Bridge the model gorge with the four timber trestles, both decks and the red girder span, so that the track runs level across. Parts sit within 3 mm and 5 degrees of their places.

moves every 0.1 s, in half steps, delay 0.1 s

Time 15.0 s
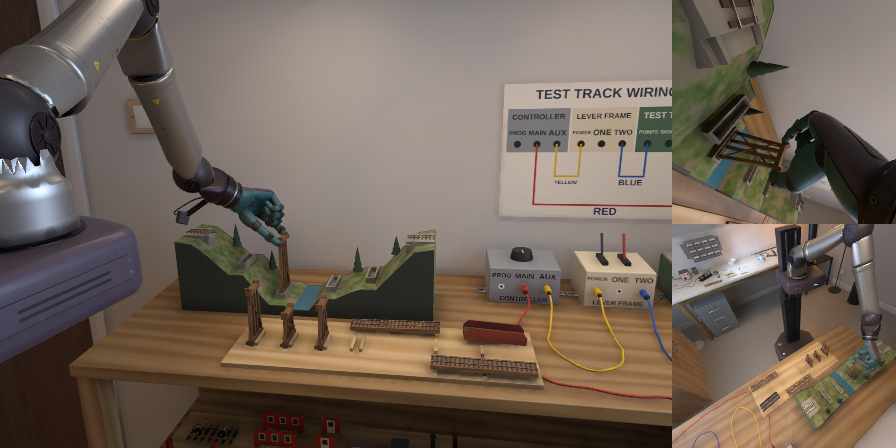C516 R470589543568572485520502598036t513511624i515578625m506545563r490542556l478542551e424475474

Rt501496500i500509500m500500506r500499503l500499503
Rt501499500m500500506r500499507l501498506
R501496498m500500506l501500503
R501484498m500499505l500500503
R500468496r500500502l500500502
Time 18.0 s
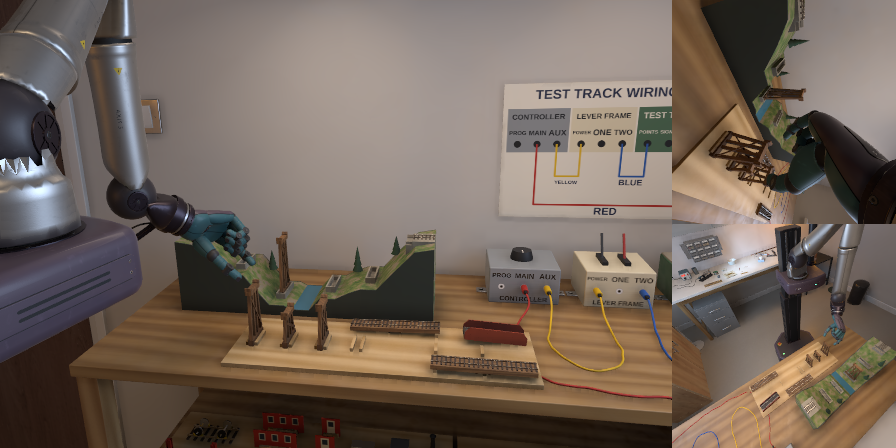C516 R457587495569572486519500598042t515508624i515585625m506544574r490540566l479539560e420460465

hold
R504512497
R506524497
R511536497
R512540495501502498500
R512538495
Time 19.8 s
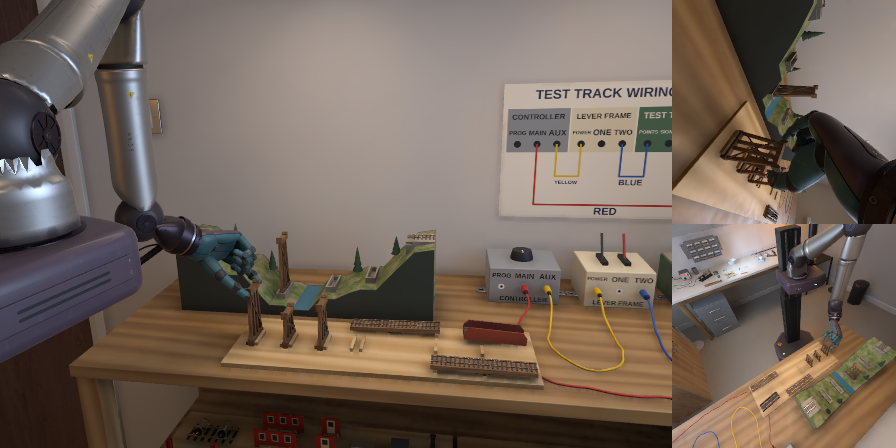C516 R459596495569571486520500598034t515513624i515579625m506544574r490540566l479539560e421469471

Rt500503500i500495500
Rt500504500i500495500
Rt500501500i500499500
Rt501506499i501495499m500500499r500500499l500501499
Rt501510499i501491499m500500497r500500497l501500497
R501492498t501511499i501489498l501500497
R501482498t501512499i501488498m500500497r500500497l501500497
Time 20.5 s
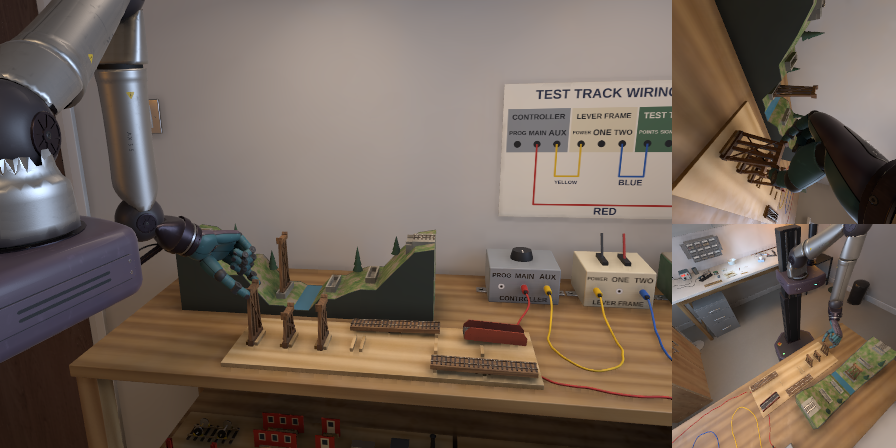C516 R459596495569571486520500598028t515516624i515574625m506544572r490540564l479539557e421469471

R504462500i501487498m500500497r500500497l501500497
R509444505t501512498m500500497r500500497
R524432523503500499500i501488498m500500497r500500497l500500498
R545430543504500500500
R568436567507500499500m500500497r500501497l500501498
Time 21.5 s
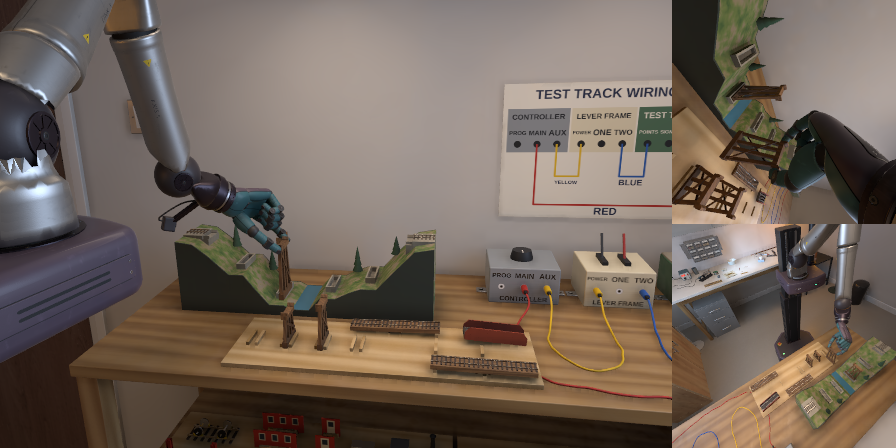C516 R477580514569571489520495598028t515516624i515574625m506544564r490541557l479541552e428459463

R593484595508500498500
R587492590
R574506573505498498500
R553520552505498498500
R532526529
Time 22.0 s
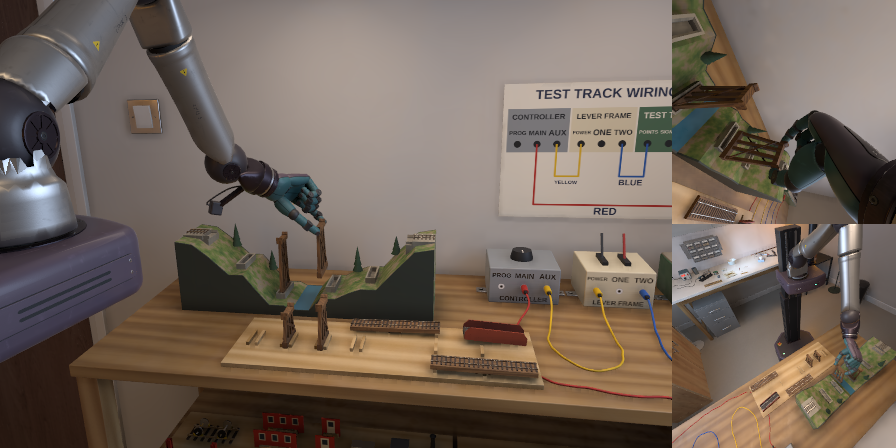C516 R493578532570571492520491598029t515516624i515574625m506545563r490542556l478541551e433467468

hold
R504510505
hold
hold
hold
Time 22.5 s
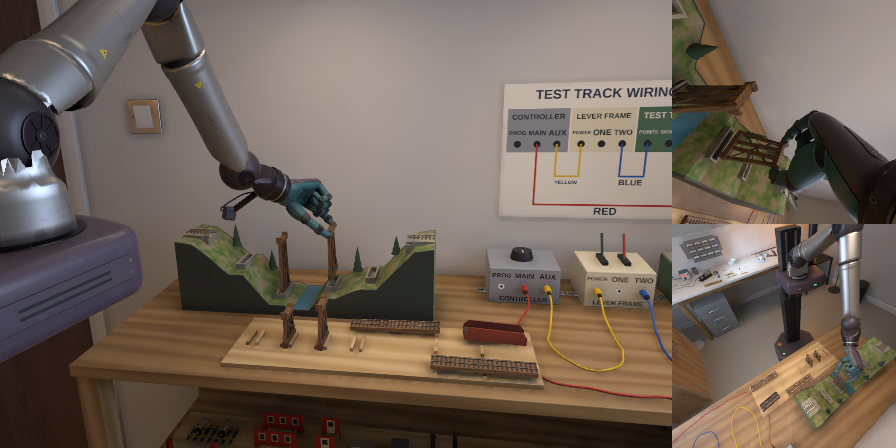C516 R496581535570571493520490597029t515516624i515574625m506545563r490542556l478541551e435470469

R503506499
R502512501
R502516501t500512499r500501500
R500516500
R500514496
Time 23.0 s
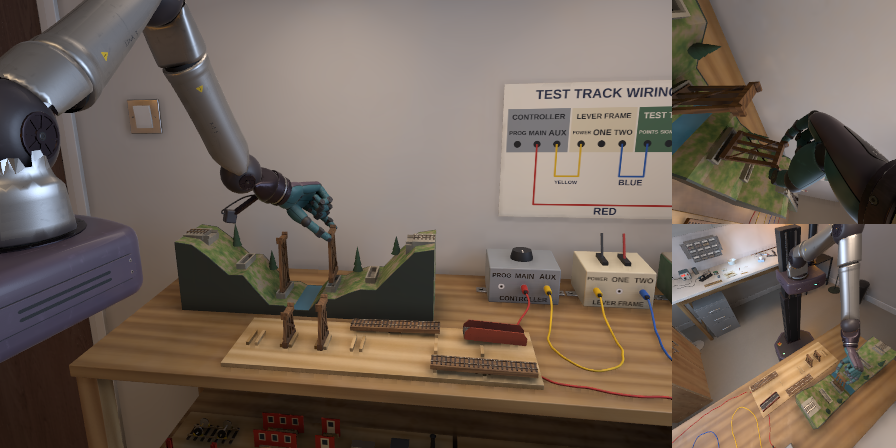C516 R496584535570571493520490597029t515516624i515574625m506545563r490543556l478541551e435472470

R499512493
R502512497495500502500
R503514504487500502500
R505514512483500502500
R502514517482500504500
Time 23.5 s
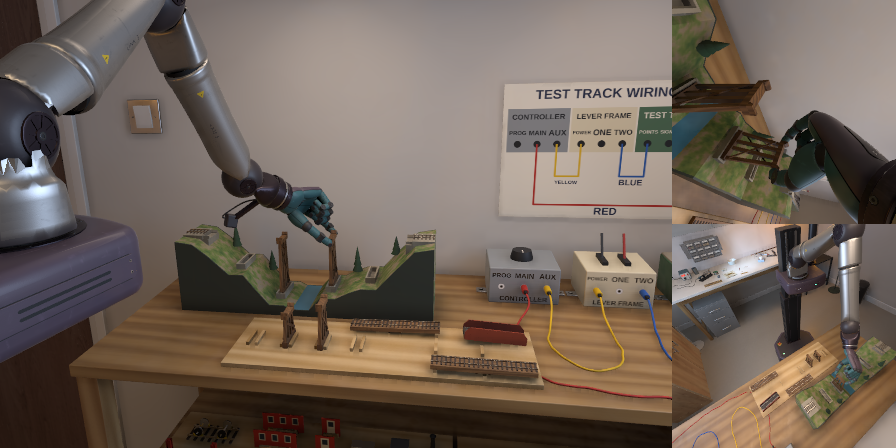C516 R497587536570571489520496598029t515516625i515574625m506545563r490543556l478541551e434474472

R502510513
hold
hold
hold
hold
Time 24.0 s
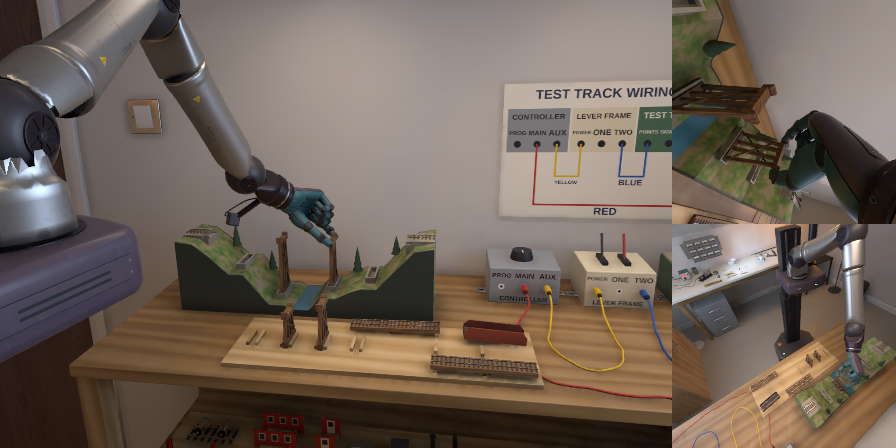C516 R497588537569571486520500598029t514516625i515574626m506545563r490543556l478541551e432476473

Rt501509499i502491499
R501500498t500503500i500497500
Rt500499500i500501500
Rt500497500i500503500
Rt500495500i500505500
Rt501491500i500511500m500499505r500499502l500500503
Rt501495500i500508500m500498507r500498506l500499503
Rm500499507r500498506l501498506
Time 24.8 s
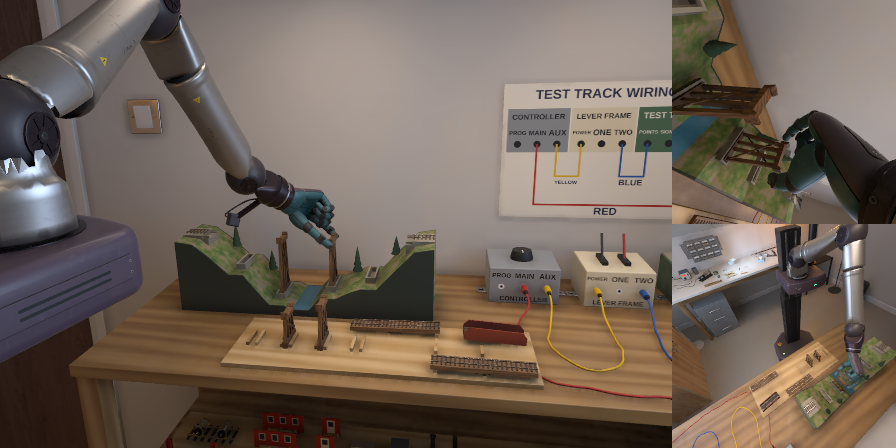C516 R497588537569571486520500598042t514507625i515585626m506543569r490541560l478541554e432476473

R501496498m500500506r500500502l500499504
R499482497r500499503l500500503
R499468493t500501500r500499503l500500502
R496452477m500500501
R494448453m500500501r500500502e502444467
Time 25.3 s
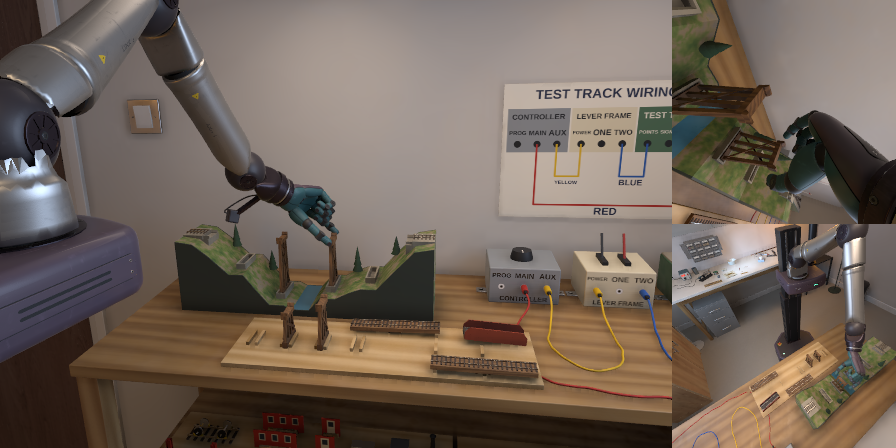C516 R496585537569571486520500598041t515508625i515585626m506543574r490540565l478540558e432473472

R487460420l501500501e512438458
R482480392
R479502374
R478514367l500499501
R476522366
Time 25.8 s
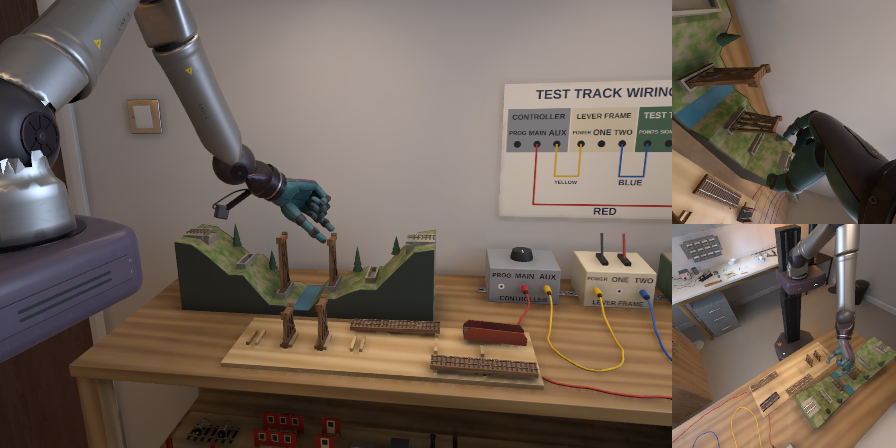C516 R493581518569571486520500598041t515508625i515585626m506543574r490540566l479539559e435462464

R476526366
R477534368e540496481
R477542377499498502500
R482552401
R486558430
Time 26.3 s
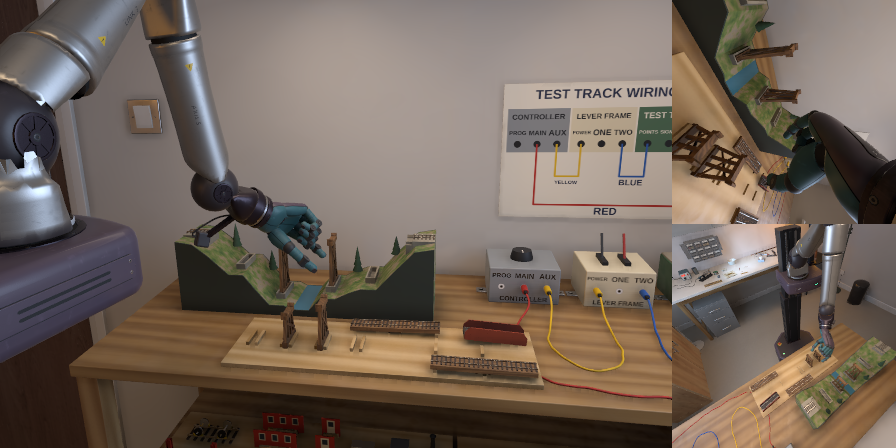C516 R489589492569571486519500598041t515508625i515585626m506543574r490540566l479539560e442462461

R493546459500500500500
hold
hold
hold
hold
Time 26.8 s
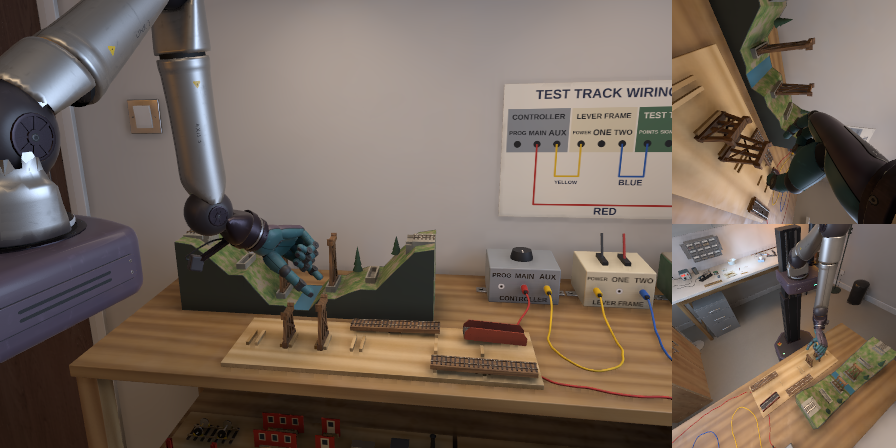C516 R488594489569571486519500598041t515508625i515585626m506543574r490540566l479539560e445467463

hold
R504510497
R507522495
R512534495
R514538496
R514538496
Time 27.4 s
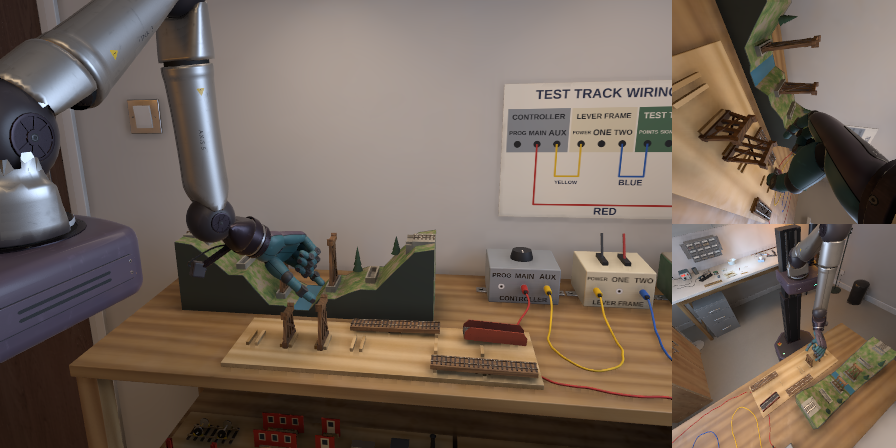C516 R490598489569571486519500598041t515508625i515585626m506543574r490540566l479539560e447471465

R512534495
R507524495
hold
hold
hold
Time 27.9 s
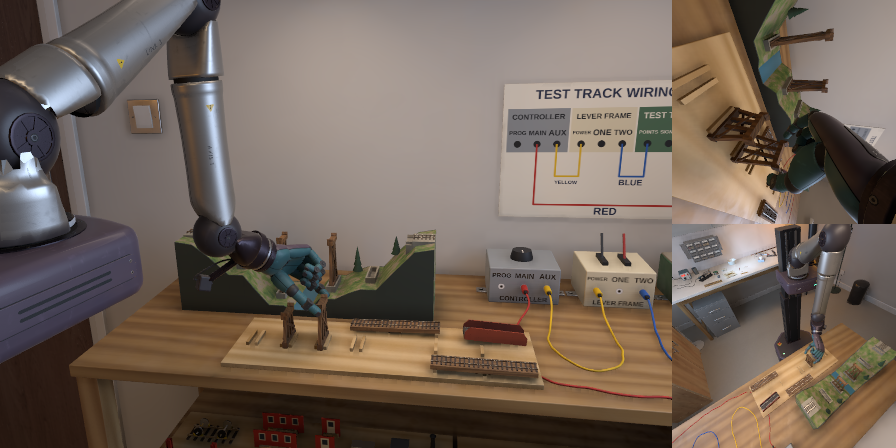C516 R491602488569571486519500598041t515508625i515585626m506543574r490540566l479539560e449475467

hold
Rt500503500i500496500
hold
Rt500504500i500496500
Rt500503500i500495500
Rt500503500i500495500
Rt500503500i500495500
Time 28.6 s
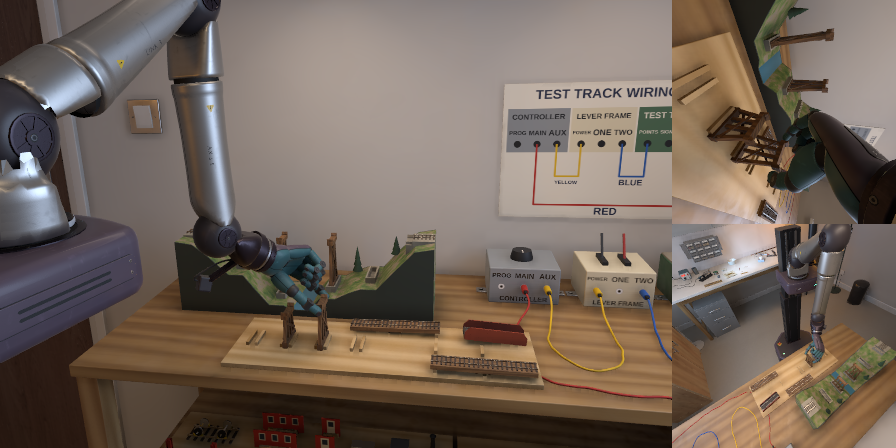C516 R491602488569571486519500598034t515513625i515579626m506543574r490540566l479539560e449475467

Rt500504500i500494500
Rt500504500i500494500
Rt500501500i500498500
Rt501505499i501495499m500500499r500501499l500500499
Rt501510499i501490498m500500497r500500497l501500497
Rt501512498i501488497
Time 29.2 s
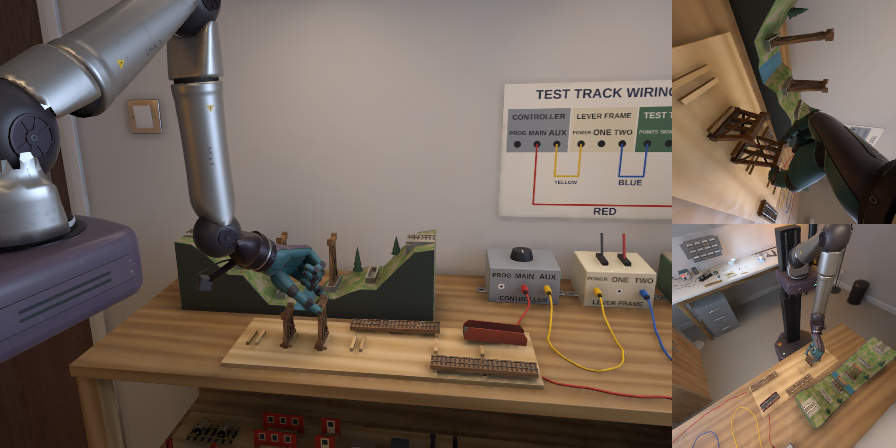C516 R491602488569571486519500598029t515515624i515574625m506543572r490540564l479539558e449475467

R501492498i501489498m500500497r500500497l501501497
R499480497t501513498i501488498m500500497r500500497l501501497
R500462500m500500497
R503440504503500499500m500500497r500500497l500500498
R512422516
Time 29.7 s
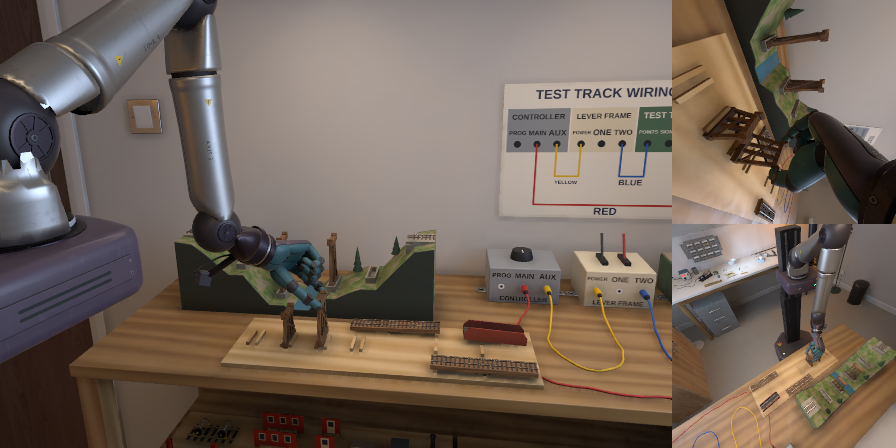C516 R491598488569571486519500598028t515516624i515574625m506544568r490540560l479540554e448471465

R522408535505500498500m500500497r500501497l500500498e481426455
R538410560507502499500
R551424581507502499500m500500497l500501498
R562442598507502499500
R568458609507500499500m500501498r500501499l500501499
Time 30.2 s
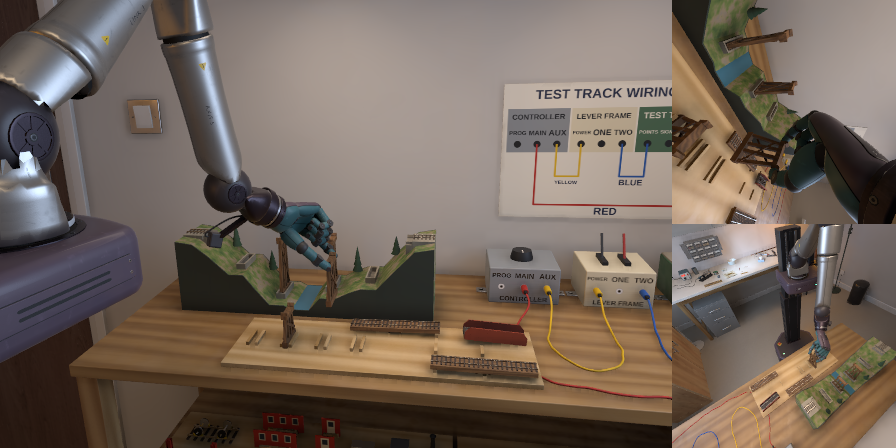C516 R498583500569571488520496598028t515516624i515574625m506544564r490541557l478540552e444460458

R569466614507500499500
R571472615508500498500
R569478611508500498500t500512499r499501499l500501499
R565488605e513548530
R553502589507498499500e517552528
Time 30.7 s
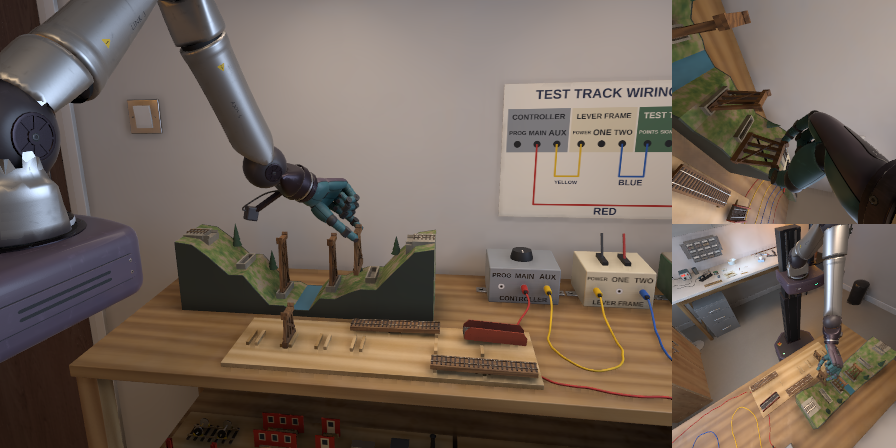C516 R512578522570571491521492598029t515516624i515574625m506545563r490542556l478542551e444466463

R540518564e520552525
R524524536e516544520
R512520516503500499500e511528513
hold
hold
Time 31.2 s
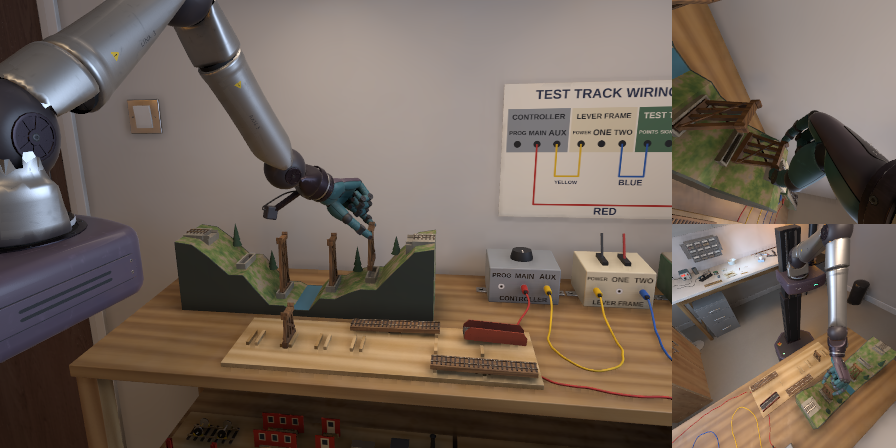C516 R517581531570571493520490597029t515516625i515574625m506545563r490542556l478542551e447473466

hold
hold
R500506500
R502512501497500501500
R502516501
R502516501
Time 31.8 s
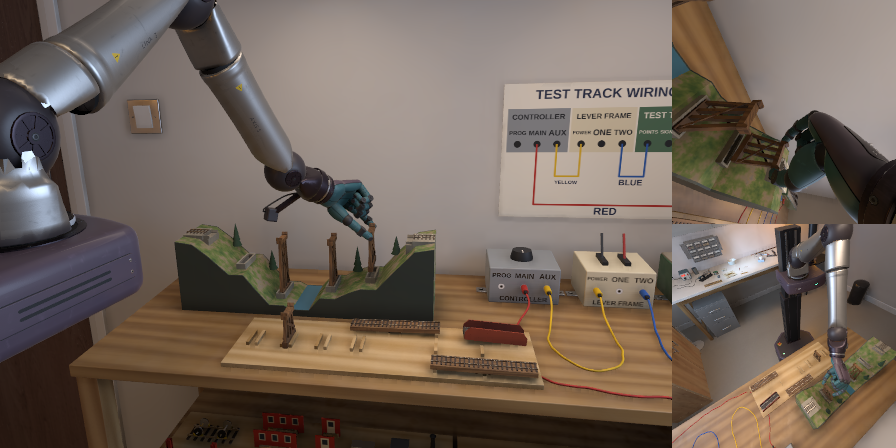C516 R517583531570571493520490597029t515516625i515574625m506545563r490542556l478542551e447474467

R500514496
R499512493
R500512496495500502500
R502514501489500503500
R502516508485500503500
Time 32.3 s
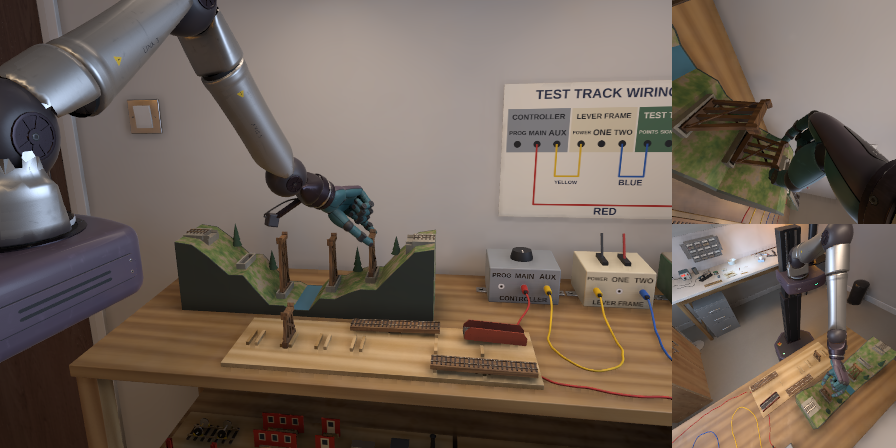C516 R517586531569571491520492598029t515516625i515574625m506545563r490542556l478542551e446476469

R501514514482498504500
R500510512
hold
hold
hold
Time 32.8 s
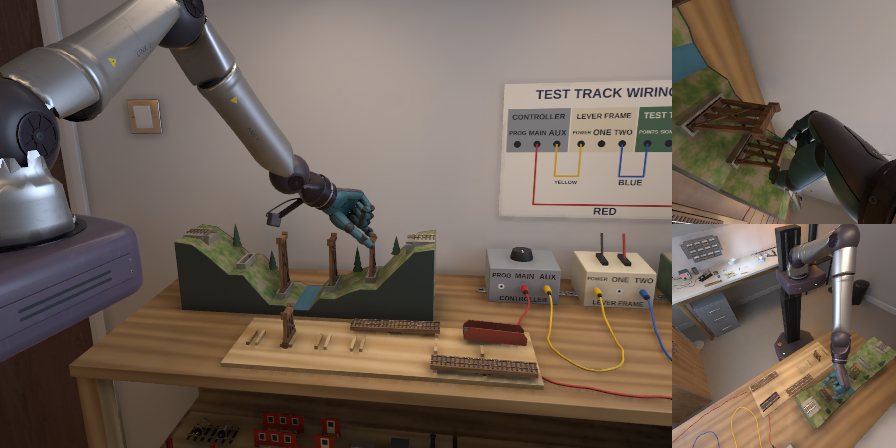C516 R517588533568572485520501598029t514515625i514573625m506545563r490542556l478542551e441480472

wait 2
Rt500506499i501494499
Rt500501500i500500501
Rt500498500i500502500
Rt500496500i500504500
Rt501491500i500511499m500499503r500499502l500499501
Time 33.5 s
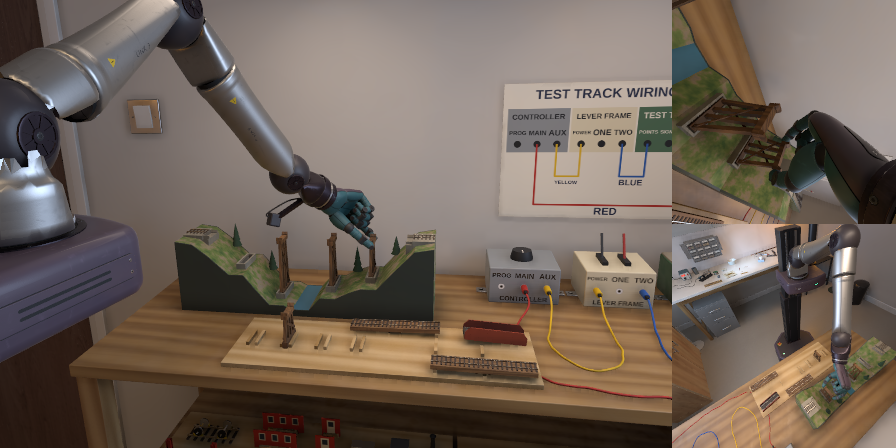C516 R517588533568572485520501598032t513513624i514576626m506545563r490542556l478542551e441480472

Rm500500506r500498506l501497503
Rt501497500i501506500m500499507r500499505l500499504
Rt501501500m500500506l501499503
R501490498m500500505r500500502l501500505
R501474498r500500502
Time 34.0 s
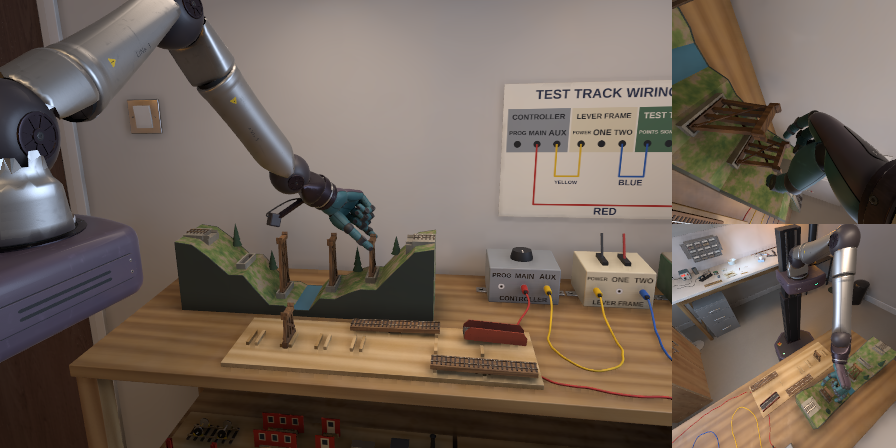C516 R517588533568572485520501598042t515508625i515585625m506544572r490541562l479539556e441480472

R490458490m500500502r500500502l500500504
R475448475r500500502
R451456452m500500501r500500502
R429476431r500500502
R410500416e488444468
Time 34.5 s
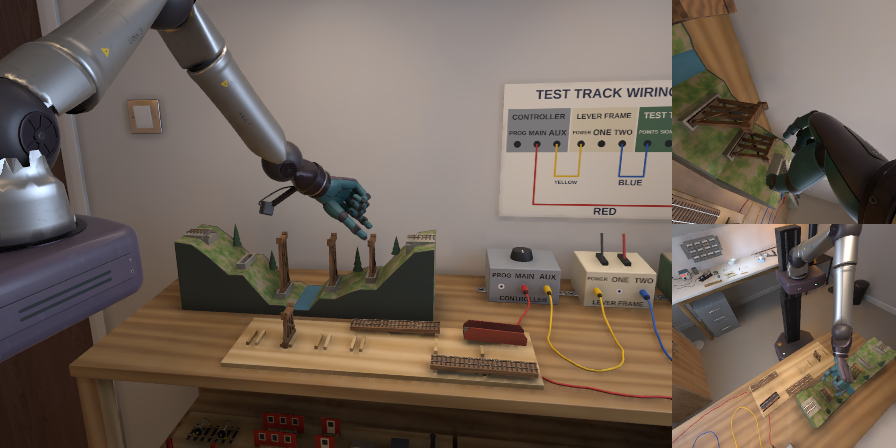C516 R512581528568572486520501598042t515508625i515585625m506544574r490541565l478539560e438470468

R402516409e487456474
R398524407500502500500e486468481
R397528406
R397530406
R398532404501500498500
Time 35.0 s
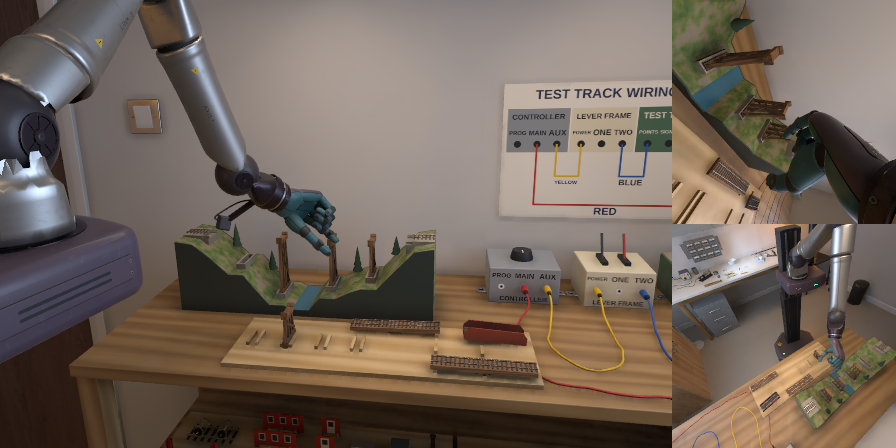C516 R490585509568572486520501598042t515508625i515585625m506544574r490541566l478539560e435463464

R401536406
R404544410
R417552422
R437560440
R461554460
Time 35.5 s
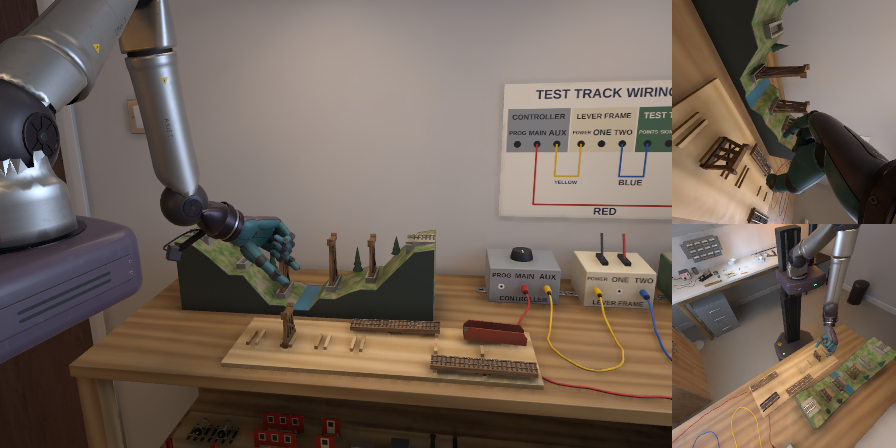C516 R474595494569571486520500598042t515508625i515585625m506544574r490541566l478539560e431467468

R480538478
hold
hold
hold
hold
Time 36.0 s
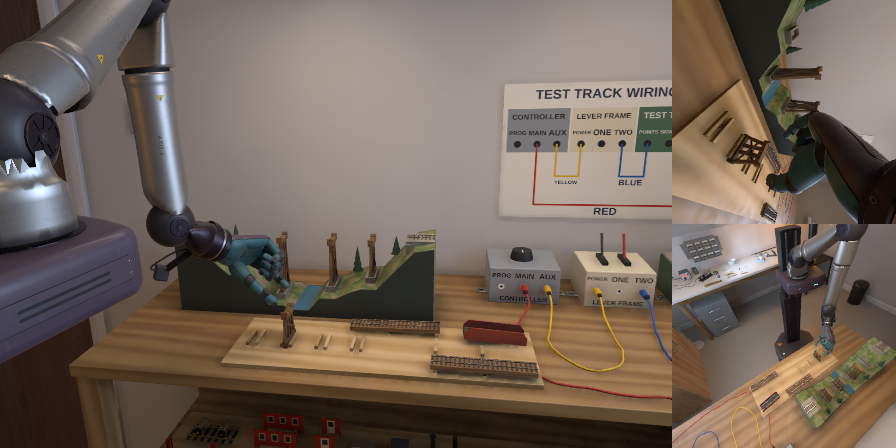C516 R472598492569571486520500598042t515508625i515585625m506544574r490541566l478539560e430471471

R504512497
R508524498e517524511
R512534495
R514538496
R515538494
R512534495
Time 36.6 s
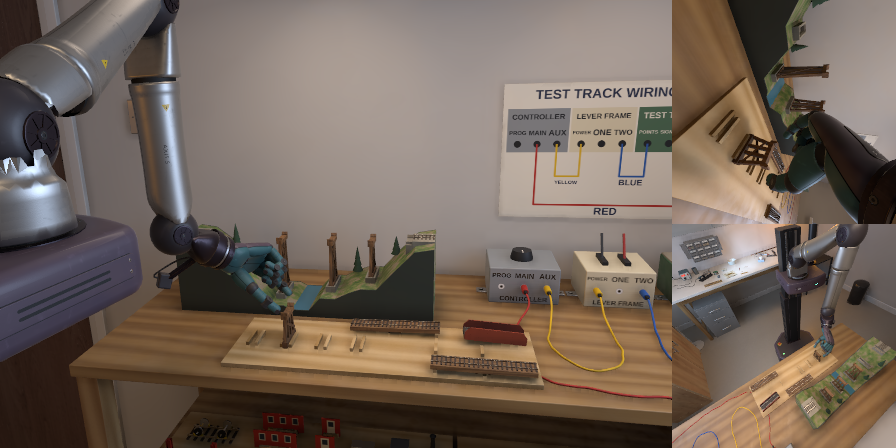C516 R474604492569571486520500598042t515508625i515585625m506544574r490541566l478539560e433477474

R509524496
hold
hold
hold
hold
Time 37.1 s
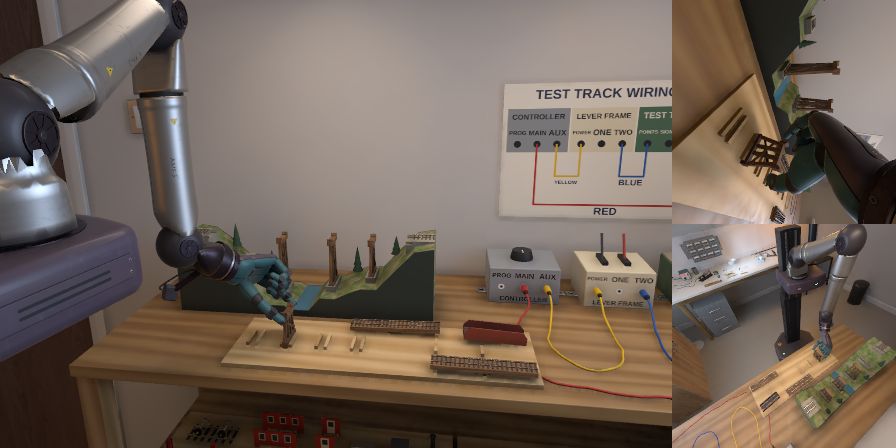C516 R475607491569571486520500598042t515508625i515585625m506544574r490541566l478539560e434481475

Rt500504500i500495500
hold
Rt500504500i500495500
Rt500504500i500495500
Ri500495500
Rt500503500i500495500
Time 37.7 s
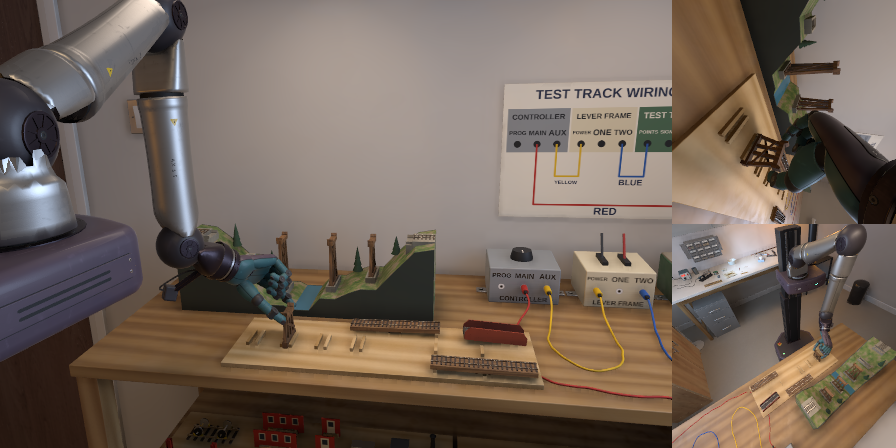C516 R475608491569571486520500598033t515513625i515578625m506544574r490541566l478539560e434481475

Rt500504500i500495500
Rt500504500i500495500
Ri500496499
Rt501508499i501492499m500500497r500500498l501500498
R499496497t501512498i501489498r500500497
R499486497m500500497l501500497
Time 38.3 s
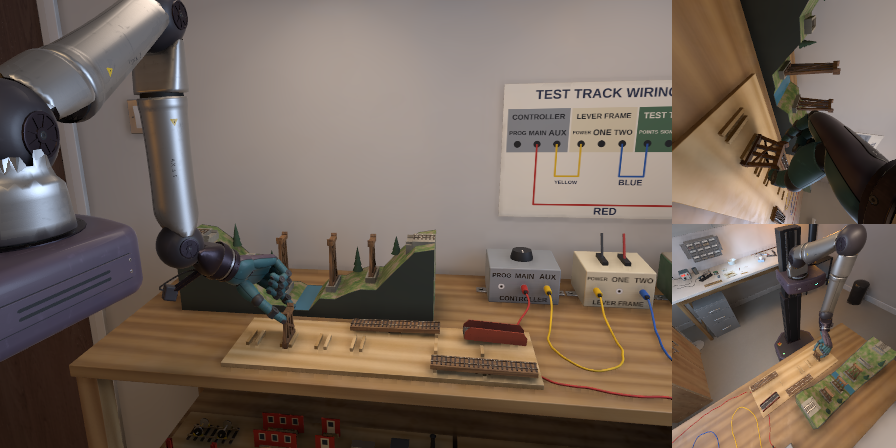C516 R475608491569571486520500598029t515515625i515574625m506544573r490541564l479539559e434481475

R499472497t500513498i501487498m500500497r500500497
R499452502m500500497r500500497l501500498
R496432507503500499500m500500497l500500498
R487414527m500500497r500500497l500500498
R477404546505500498500
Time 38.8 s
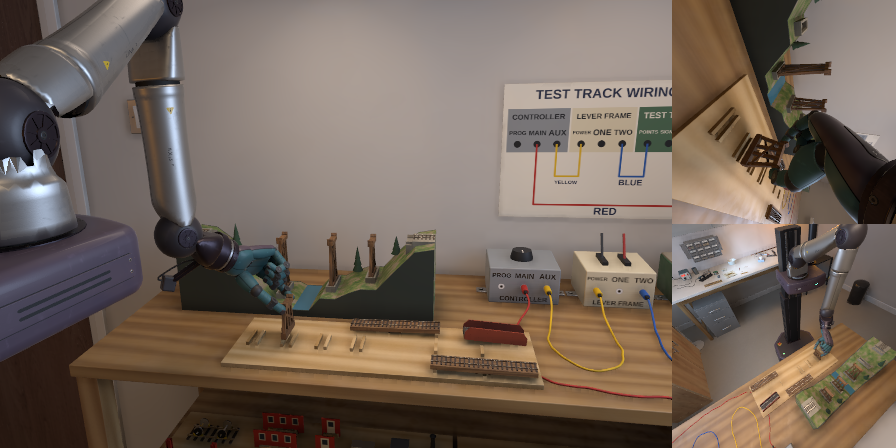C516 R474598493569571486520499598028t515516624i515574626m506544567r490540560l479540555e432472471

R464412574505500498500m500500497r500501497l500501498
R453426593507500499500e451448473
R444444609m500500497r500501498l500501498e451472484
R442456617507500499500
R440462620
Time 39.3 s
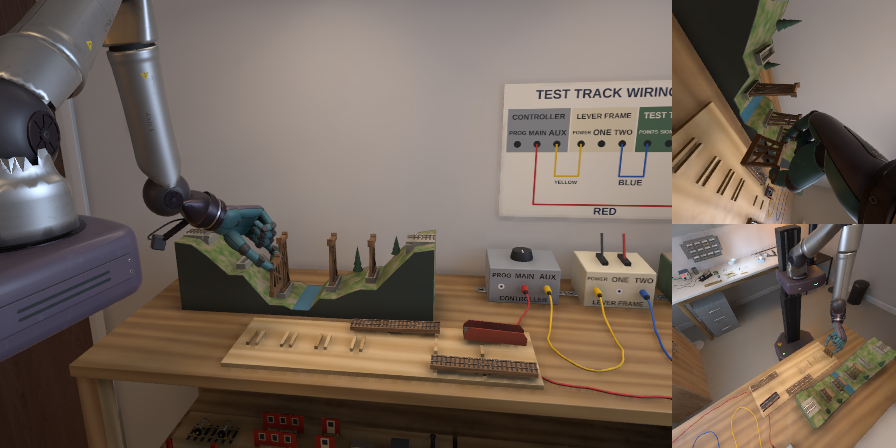C516 R466585511570571489520495598028t515516624i515574626m506544563r490541557l478541552e422462466

R439466622507500499500m500501499r500501499l500501499
R438468621
R438470619507500499500
R441476614
R449486604507500499500
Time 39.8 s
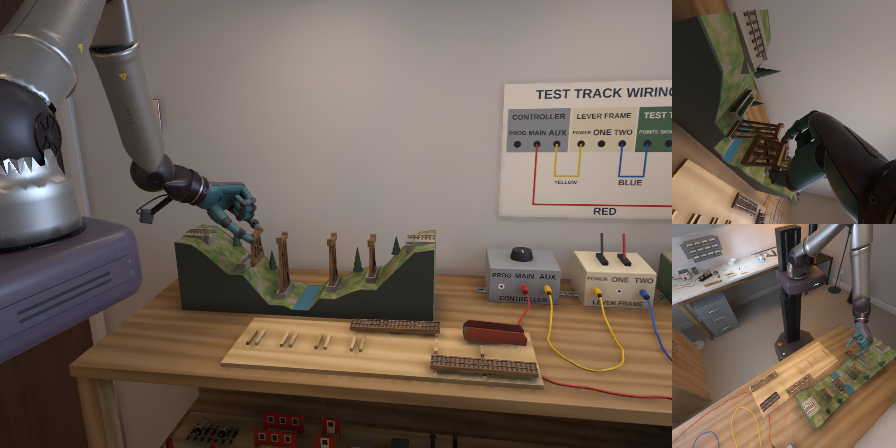C516 R455579532570571491520492598028t515516624i515574626m506545562r490542556l478542551e415464468

R460506581
R473520553
R485522526
R494514510
hold
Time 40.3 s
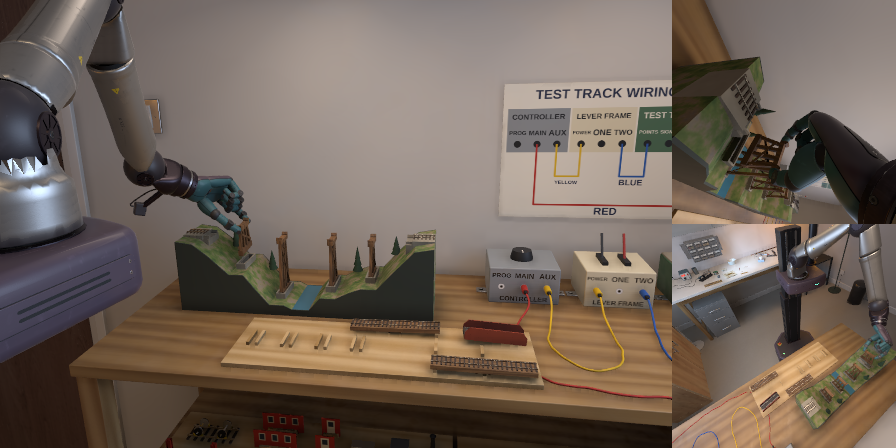C516 R448581546570571493520490597028t515516624i515574626m506545562r490542556l478542551e412471473

hold
hold
hold
R504506497
R505512498503498499500
R504516500
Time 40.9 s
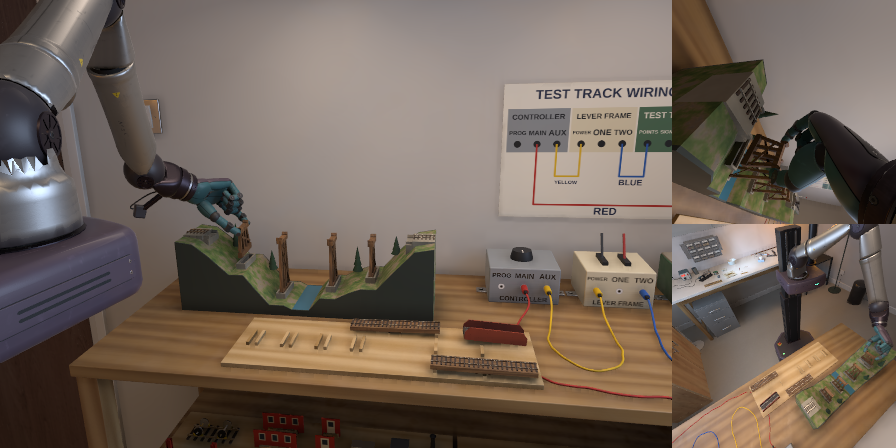C516 R449583546570571494520489597028t515516624i515574626m506545562r490542556l478542551e412472473

R503516499
R500514496
R500514491499500502500
R501512494495500502500
R503512499489500503500
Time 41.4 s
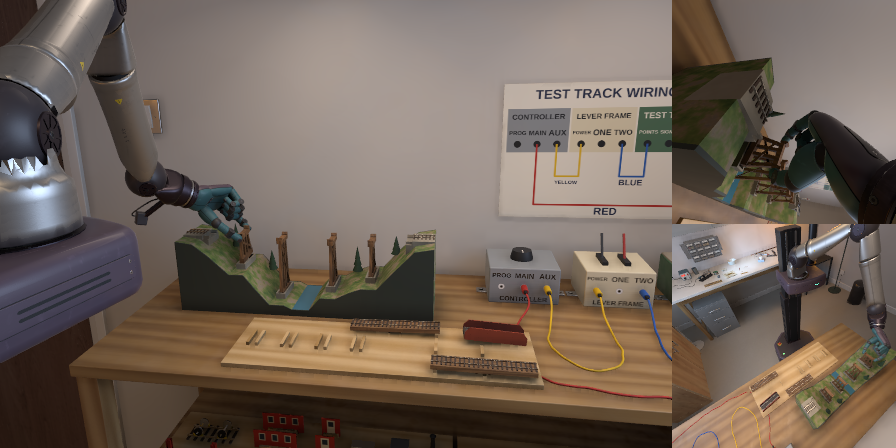C516 R449586546570571494520489597028t515516624i515574626m506545562r490542556l478542551e412474474

R503514506485500503500
R503514511484500505500
R502510508486500504500
hold
R500502500
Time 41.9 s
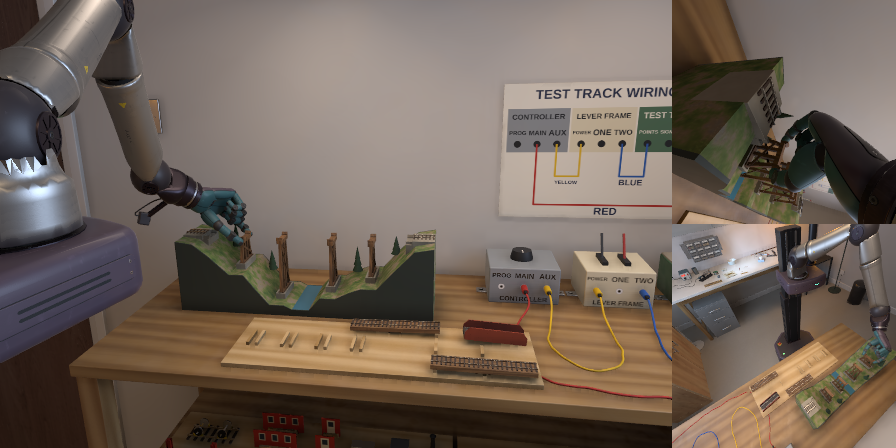C516 R449588547569572487520499598028t514516624i515574626m506545562r490542556l478542551e415476475

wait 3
Rt501506499i501494499
R502500497t501500500i500501500
Rt500498500i500502500
Rt500496500i500504500
Rt500491500i500511500m500499503r500499502l500499501
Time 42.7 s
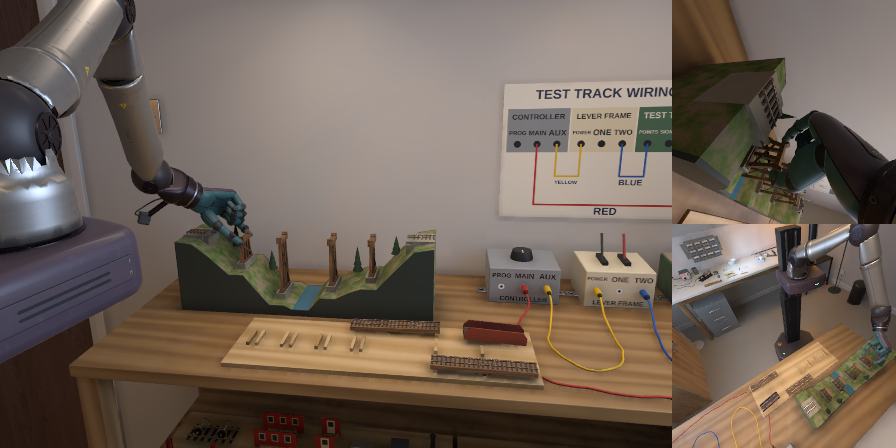C516 R449588547568572487520499598032t514513624i515577626m506545562r490542556l478542551e415477475

Rt501493500m500499507r500498506l500500503
Rt501497500i501506500m500498507r500500505l500499503
Rm500500506r500499503l501498506
R501488498m500500505r500500502
R501472498t500501500r500500502l500500503
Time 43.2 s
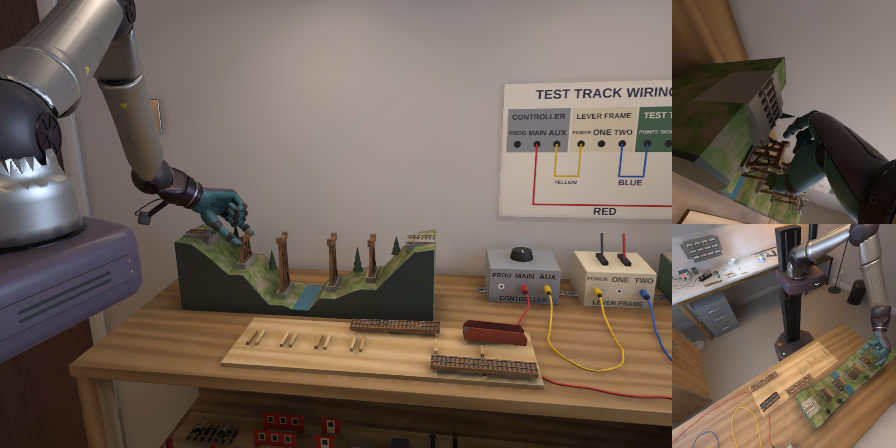C516 R449588547568572487520499598042t515508624i515586626m506543572r490540562l478539557e415476475

R512456491r500500502l500500502
R531446476m500500501r500500502
R558450457499500497500r500500502
R585466437r500500502
R606486424
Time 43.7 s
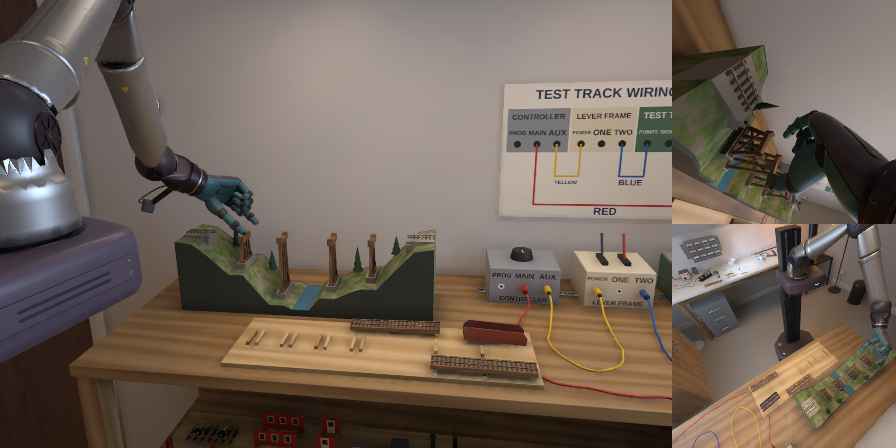C516 R458580541569571487520499598041t515508624i515586626m506543574r490540565l478539559e418468471

R617502416
R621510414
R619514413498502499500
R619514413
R619516413
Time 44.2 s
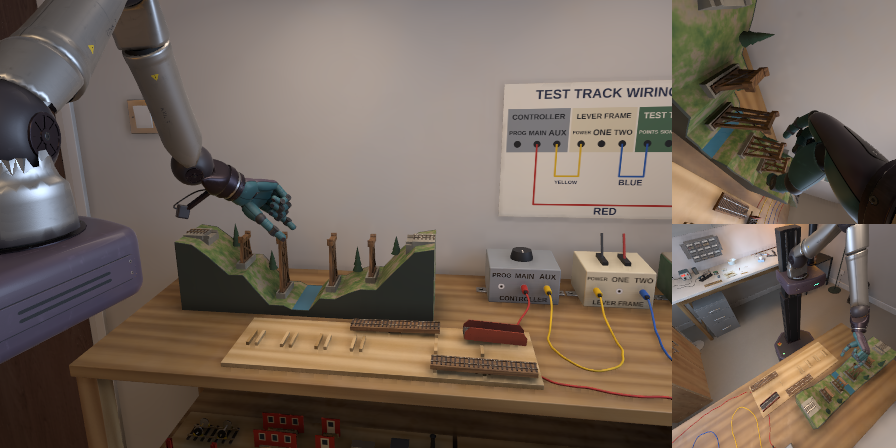C516 R479581527570570486520500598041t515508624i515586626m506543574r490540566l478539559e428464467

R620516411
R620516411e588502473
R619518413499500497500e593506472
R619522413
R614536419
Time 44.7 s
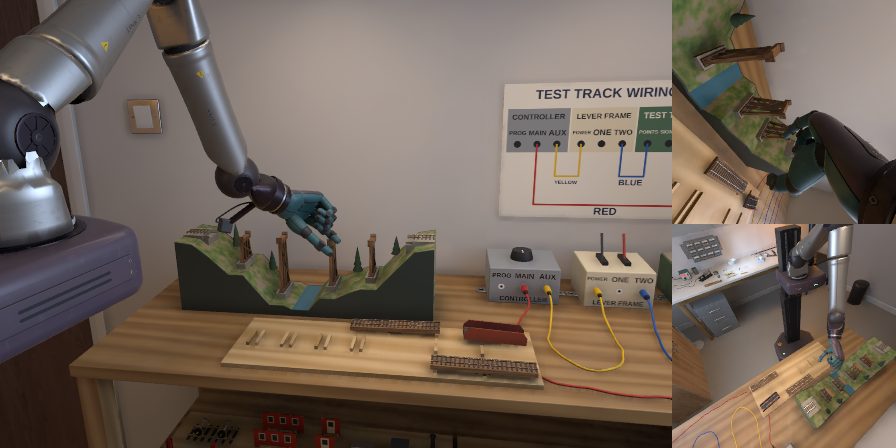C516 R502585511570570485520500598041t515508624i515586626m506543574r490540566l478539559e444465462

R604558425
R584584439
R558608457501500498500
R533616473e560606520
R515610485499500497500e542602523
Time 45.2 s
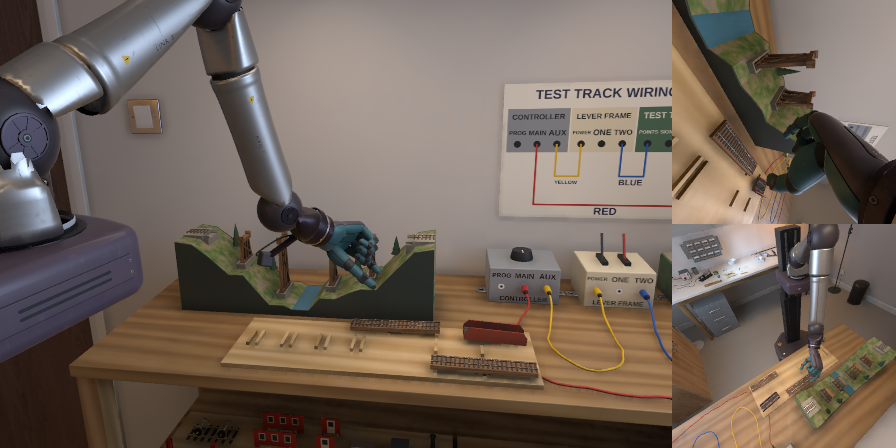C516 R518603500571569485521500598041t515508624i515586626m506543574r490540566l478539559e460478462

R505586491
R500552496
hold
hold
hold
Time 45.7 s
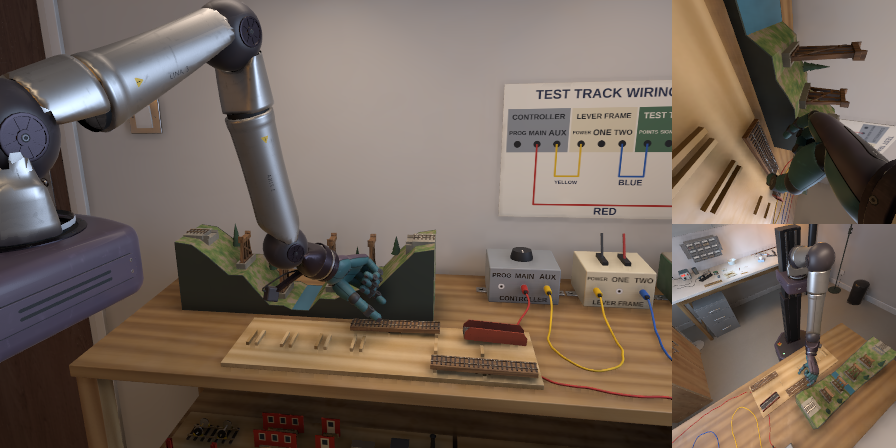C516 R519612499571568485521500598041t515508624i515586626m506543574r490540566l478539559e463488464

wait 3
R498498499
hold
hold
R504516497502500501500t500505500i500496500
R508534498
R514548496503500502500t500505500i500496500
R515548497t500500501i500499500
